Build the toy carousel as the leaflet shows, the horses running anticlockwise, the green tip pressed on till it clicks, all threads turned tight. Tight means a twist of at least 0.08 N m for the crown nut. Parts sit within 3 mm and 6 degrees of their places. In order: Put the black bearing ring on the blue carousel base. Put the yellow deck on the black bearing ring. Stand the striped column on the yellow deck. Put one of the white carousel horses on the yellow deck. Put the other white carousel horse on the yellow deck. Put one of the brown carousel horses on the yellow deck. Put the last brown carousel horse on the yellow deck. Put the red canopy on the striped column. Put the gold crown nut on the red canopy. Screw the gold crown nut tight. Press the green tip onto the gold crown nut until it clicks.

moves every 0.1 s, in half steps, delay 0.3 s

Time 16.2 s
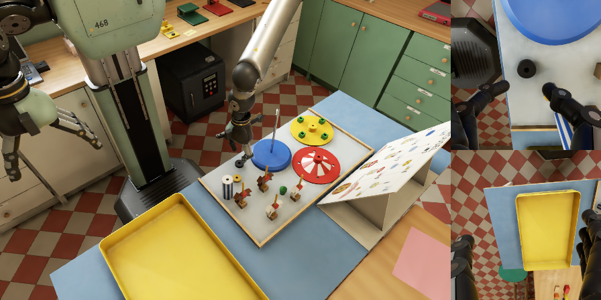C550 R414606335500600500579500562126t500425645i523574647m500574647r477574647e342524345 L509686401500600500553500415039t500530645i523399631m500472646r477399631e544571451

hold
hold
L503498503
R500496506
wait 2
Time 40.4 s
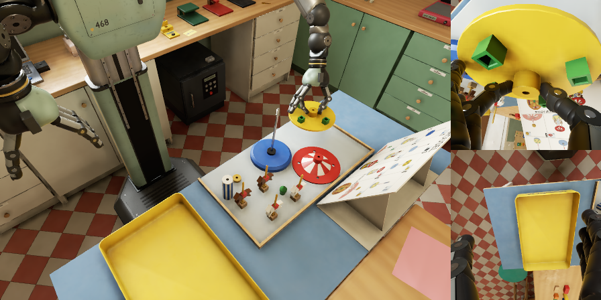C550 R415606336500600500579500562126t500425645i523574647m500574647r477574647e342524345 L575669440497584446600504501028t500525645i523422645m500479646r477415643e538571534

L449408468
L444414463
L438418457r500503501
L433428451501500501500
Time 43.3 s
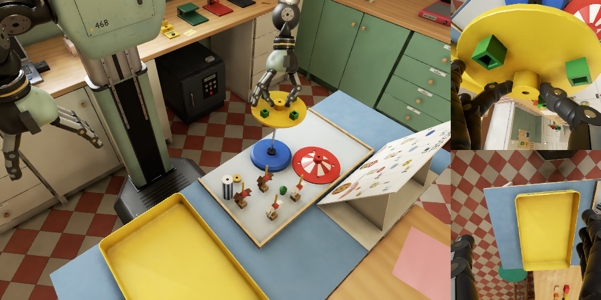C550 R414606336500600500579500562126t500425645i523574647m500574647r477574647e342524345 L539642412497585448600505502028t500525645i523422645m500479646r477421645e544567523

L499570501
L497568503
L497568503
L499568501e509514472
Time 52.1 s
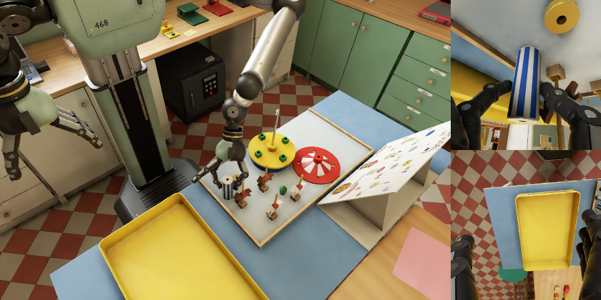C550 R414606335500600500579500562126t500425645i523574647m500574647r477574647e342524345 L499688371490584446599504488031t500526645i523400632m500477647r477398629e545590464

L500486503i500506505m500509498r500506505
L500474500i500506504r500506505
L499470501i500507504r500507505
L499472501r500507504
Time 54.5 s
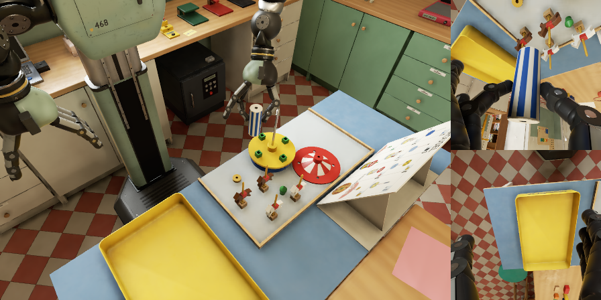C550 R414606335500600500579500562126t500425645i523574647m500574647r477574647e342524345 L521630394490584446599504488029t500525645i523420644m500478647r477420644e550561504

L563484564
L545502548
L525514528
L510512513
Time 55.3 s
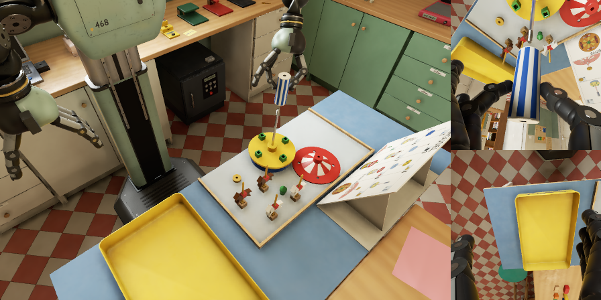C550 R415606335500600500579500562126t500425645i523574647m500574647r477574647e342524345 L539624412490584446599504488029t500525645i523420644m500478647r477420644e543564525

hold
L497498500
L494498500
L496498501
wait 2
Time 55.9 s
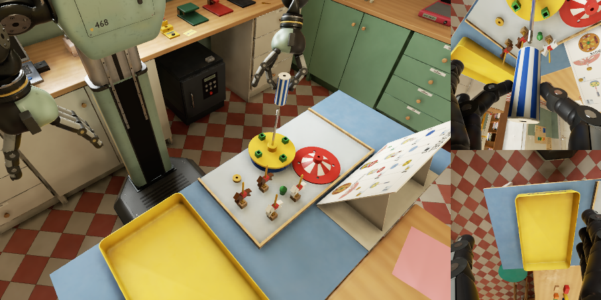C550 R415606336500600500579500562126t500425645i523574647m500574647r477574647e342524345 L539624412490584446599504488029t500525645i523420644m500478647r477420644e543564525

hold
L499508501
L499518501
L497522503
L497520503
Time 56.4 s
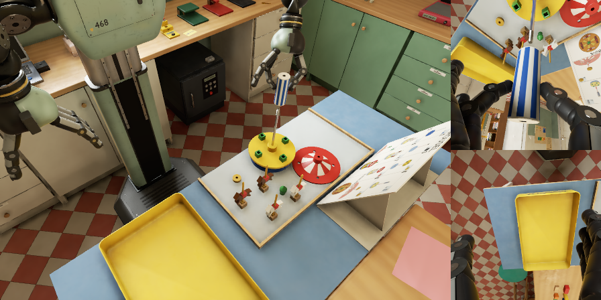C550 R415606336500600500579500562126t500425645i523574647m500574647r477574647e342524345 L539624412490584446599504488029t500525645i523420644m500478647r477420644e543564525

L496516501
L497510500
L499506501
L499506501
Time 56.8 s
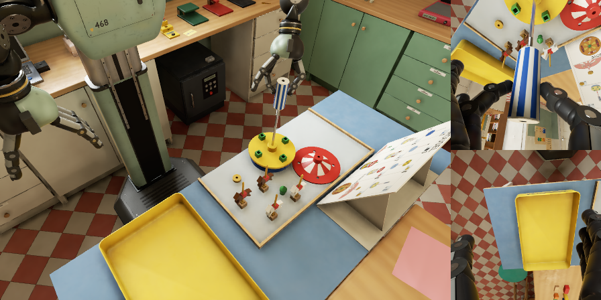C550 R415606336500600500579500562126t500425645i523574647m500574647r477574647e342524345 L538630412490584447599504488029t500525645i523420644m500478647r477420644e543565525

hold
hold
hold
L497516503
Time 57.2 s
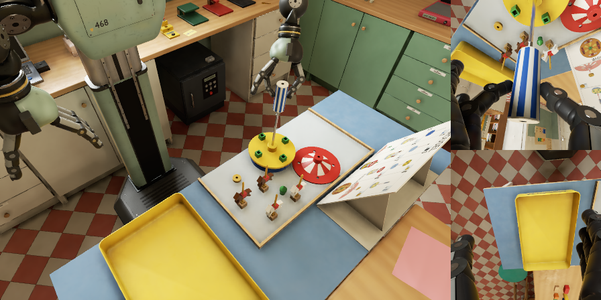C550 R415606336500600500579500562126t500425645i523574647m500574647r477574647e342524345 L538631412490584446599504488029t500525645i523420644m500478647r477420644e543565525

L497534503
L499552501
L499562501
L499570501
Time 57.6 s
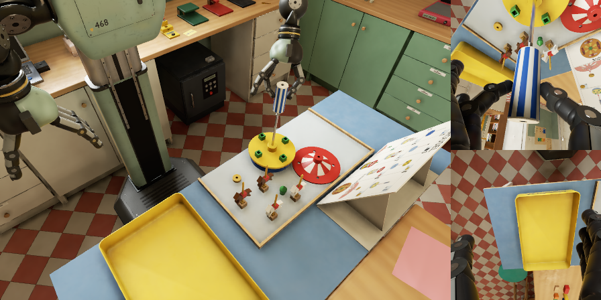C550 R414606336500600500579500562126t500425645i523574647m500574647r477574647e342524345 L538634412490584447599504488029t500525645i523420644m500478647r477420644e543566525

Re504502499 L499568501e507508485
L497568503
L497566503
L497568503
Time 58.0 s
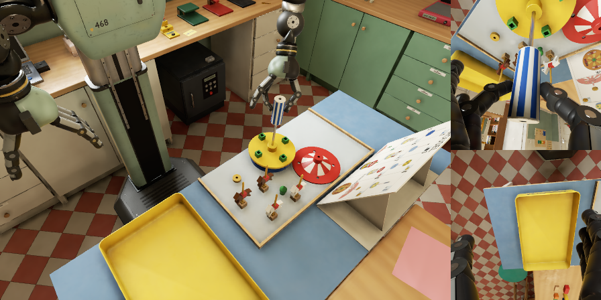C550 R415606336500600500579500562126t500425645i523574647m500574647r477574647e342524345 L538648412490584447599505488029t500525645i523420644m500478647r477420644e544569523

L499564501
L499550501
L499534501
L497524503
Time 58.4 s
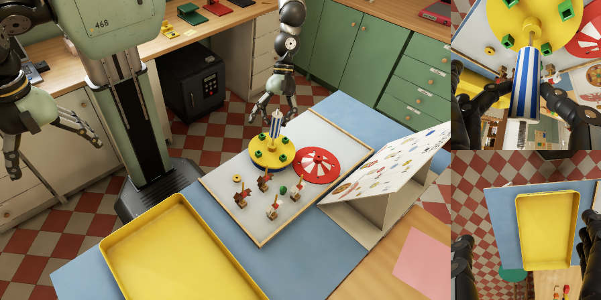C550 R415606336500600500579500562126t500425645i523574647m500574647r477574647e342524345 L538664412490584447599505488029t500525645i523420644m500478647r477420644e546572519

L497518503
hold
hold
L499498501
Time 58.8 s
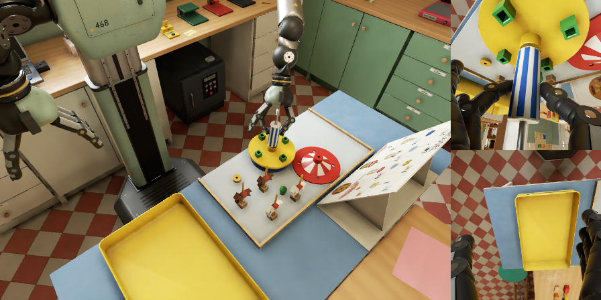C550 R415606336500600500579500562126t500425645i523574647m500574647r477574647e342524345 L538672412490584446599504488029t500525645i523420644m500478647r477420644e546574517

hold
Lt500495499m500507498
Lt500498500m500502500
Lt500501500m500499500
hold
Lt500501500m500499500
Lt500501500
Lt500503500m500497500
Lt500507500i500492496m500493500r500493496
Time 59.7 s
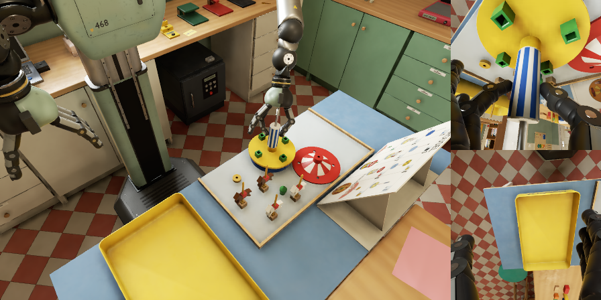C550 R415606336500600500579500562126t500425645i523574647m500574647r477574647e342524345 L538672412490584446599504488033t500527645i523420644m500476647r477420644e546574517

Lt500508500i500485491m500492500r500485491
Lt500506500i500484490r500484490
Li500486490r500486490
Li500490493
L497498503t500498500i500493495m500503500r500493495
L500490514t500494500m500507500
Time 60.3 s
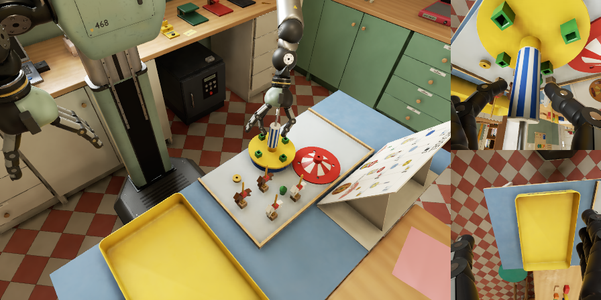C550 R415606336500600500579500562126t500425645i523574647m500574647r477574647e342524345 L538672412490584446599504488047t500534645i523406636m500468647r477406636e546574517

L503482528t500491500m500510500
L504474538t500489500m500511500
L503470540t500489500m500506500
L501460521t500495500m500506500
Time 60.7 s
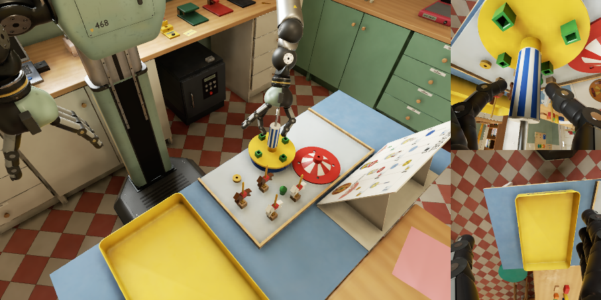C550 R415606335500600500579500562126t500425645i523574647m500574647r477574647e342524345 L539671414490584446599504488041t500531645i523397629m500472647r477397629e545573521

L499450496503498500500t500495500
L495440460508490500500t500494498i500501501m500511496r500501501
L492434432513484499500t500499500i500501500m500502500r500501500e536478423
L491436416517480497500t500499500m500499500e541470387
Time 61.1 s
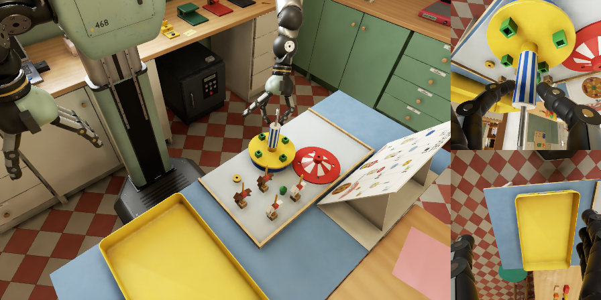C550 R414605336500600500579500562126t500425645i523574647m500574647r477574647e342524345 L539664420490584446599504488023t500522645i523397629m500481647r477397629e542571527

L489442409520478497500i500499499r500499499e538464367
L487454404518476499500i500498498r500498498e528462352
L488462399520474500500
L488476397521472502500i500496496r500496496
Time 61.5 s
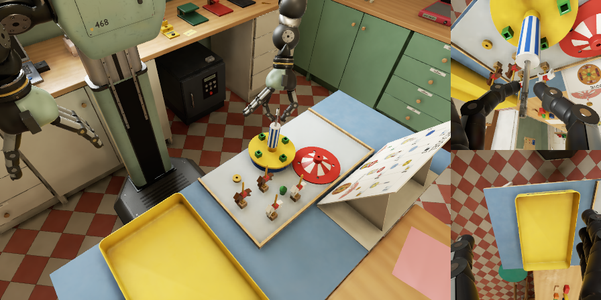C550 R415606335500600500579500562126t500425645i523574647m500574647r477574647e342524345 L538650405497589454600504501017t500519645i523401632m500484646r477401632e550565506

L488492397523470503500i500496496r500496496
L487506395523470503500
L487520398523470503500
L487538404521468504500
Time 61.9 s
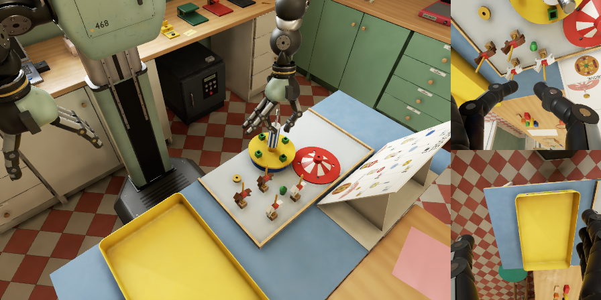C550 R415606335500600500579500562126t500425645i523574647m500574647r477574647e342524345 L536644384504595469598503522018t500519645i523401633m500483646r477401632e550559471

L488550411520468506500e419518355
L491558425518472507500e411518369
L496556439515474507500e405524386
L499546465511480506500e420530419
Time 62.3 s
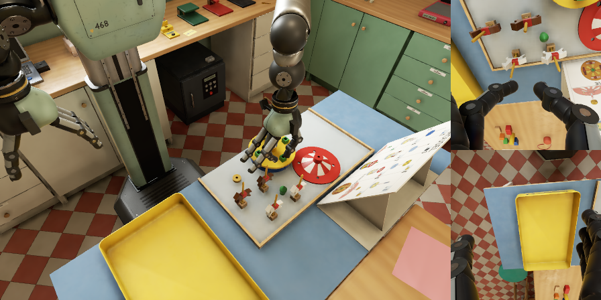C550 R414606335500600500579500562126t500425645i523574647m500574647r477574647e342524345 L534651362505599487589501545018t500519645i523401633m500483646r477401632e536561438

L500530480507486504500
L503514494503492503500
hold
hold
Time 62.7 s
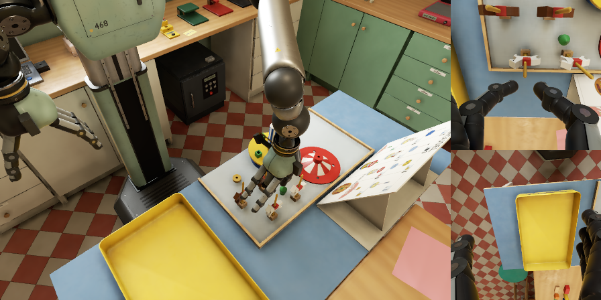C550 R414606335500600500579500562126t500425645i523574647m500574647r477574647e342524345 L532662350501600499580500560018t500519645i523401633m500483646r477401632e519566419

L499498504
hold
hold
L500498506
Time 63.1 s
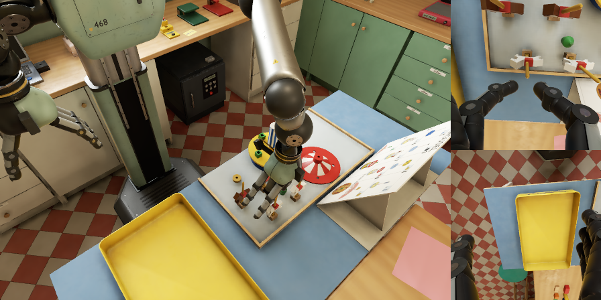C550 R414606335500600500578500562126t500425645i523574647m500574647r477574647e342524345 L533663349500600500579500562018t500519645i523401633m500483646r477401632e518567418

L501498507
hold
hold
hold
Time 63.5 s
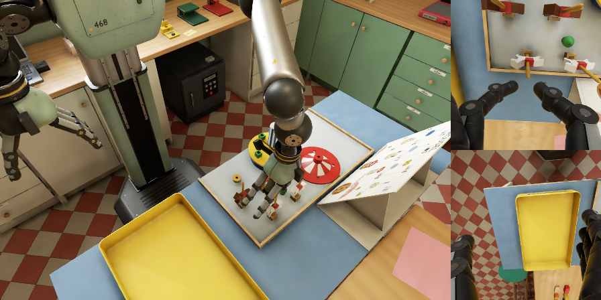C550 R414606335500600500579500562126t500425645i523574647m500574647r477574647e342524345 L532663349500600500579500562018t500519645i523401633m500483646r477401632e518567419

L499516504
L499532507
L499538507
L500532506
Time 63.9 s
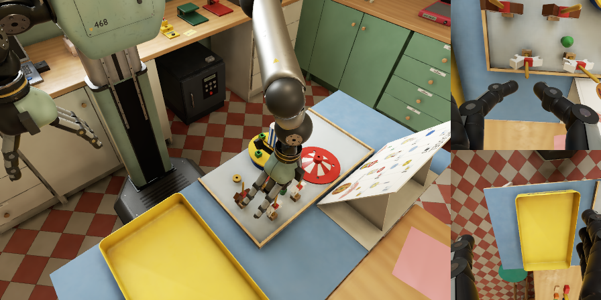C550 R414606335500600500579500562126t500425645i523574647m500574647r477574647e342524345 L533663349500600500579500562018t500519645i523401633m500483646r477401632e518568419

L499520504
hold
hold
hold
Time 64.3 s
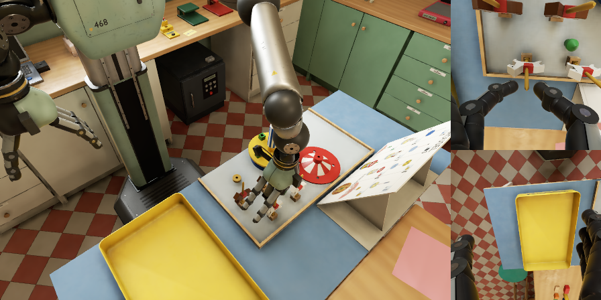C550 R414606335500600500579500562126t500425645i523574647m500574647r477574647e342524345 L532671350500600500579500562018t500519645i523401633m500483646r477401632e517573418

L500498506
hold
L500506506
L501512507t500499500m500501500r500497497
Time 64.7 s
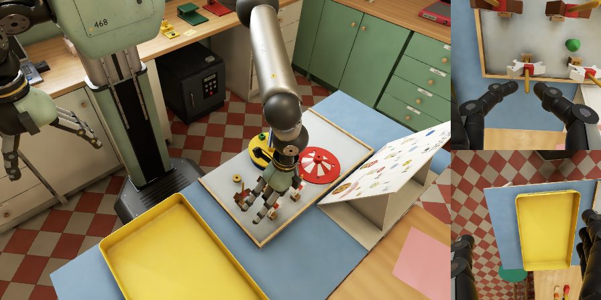C550 R414606335500600500579500562126t500425645i523574647m500574647r477574647e342524345 L532672350500600500579500562018t500519645i523401633m500483646r477401632e517573418

Lt500496500m500505500
L500502506
Lt500496500m500505500
Lt500496500m500505500
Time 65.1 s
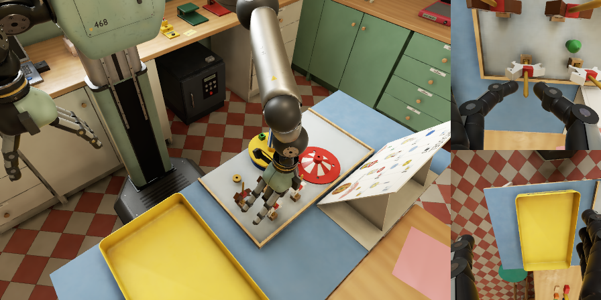C550 R414606335500600500579500562126t500425645i523574647m500574647r477574647e342524345 L533674350500600500579500562016t500518645i523401633m500484646r477401632e517574418

Lt500496500m500505500
Lt500496500m500505500
Lt500496500m500505500
Lt500499499i500496497m500503498
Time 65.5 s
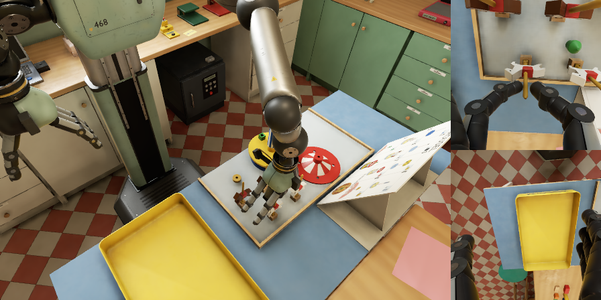C550 R414606335500600500579500562126t500425645i523574647m500574647r477574647e342524345 L533674350500600500579500562005t500513645i523401633m500490647r477401633e517574418

Lt500497498i500499499m500507496r500499499
L499496504i500502501r500501501
L499488504t500495499i500505504m500507498r500502502
L501476504i500506505m500506498r500502502
L501470504t500495499i500506505r500502502
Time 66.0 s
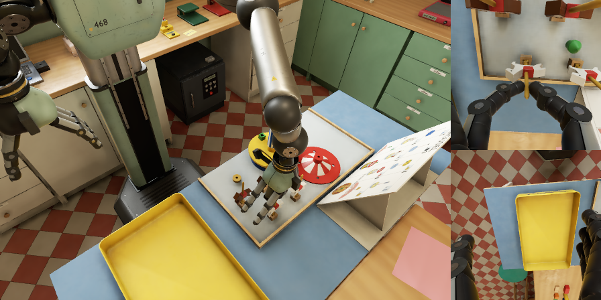C550 R414606335500600500579500562126t500425645i523574647m500574647r477574647e342524345 L533674350500600500579500562002t500512645i523400632m500492646r477402633e517574418

L499470504i500505504
L499472504i500502501r500501501
L500476506i500499499
R500498503 L500486506
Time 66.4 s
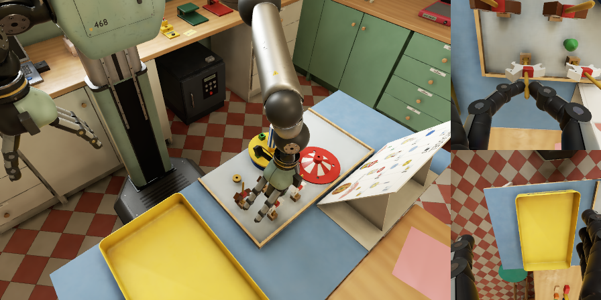C550 R414606335500600500579500562126t500425645i523574647m500574647r477574647e342524345 L533669350500600500579500562002t500512645i523406637m500492647r477405636e518570419

Li500502501
hold
hold
L501492507500516500500i500504502
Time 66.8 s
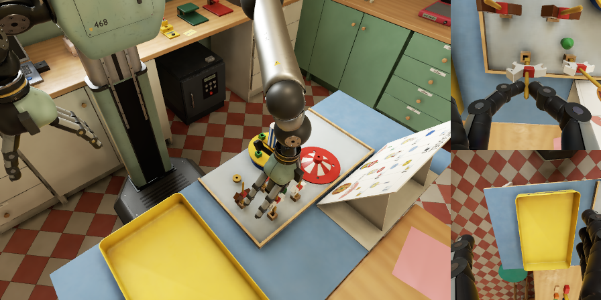C550 R414606335500600500579500562126t500425645i523574647m500574647r477574647e342524345 L533665350500600500579500562001t500512645i523407637m500492647r477406636e519568419

L506484511500536500500
L514470520500556500500
L518458530500568500500
L527450538500576500500
